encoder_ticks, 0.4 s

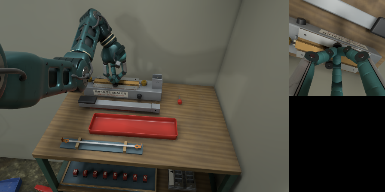R joints 3 50 60 -43 -111 -96, 605 -103 99, 0 0 -100, 23 97 0, 0, tips 0 -7 153, 7 4 153, -6 4 153. Torso joints 653. Base. Camera -88 -205 574, 78 -3 -63, 0 -100 4
2088,2615,2730,1559,785,954,0,0,-7,153,7,4,153,-6,4,153,653,0,0,2048

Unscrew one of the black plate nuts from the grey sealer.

2088,2598,2712,1572,837,948,0,0,-2,150,2,1,150,0,0,149,653,0,0,2048
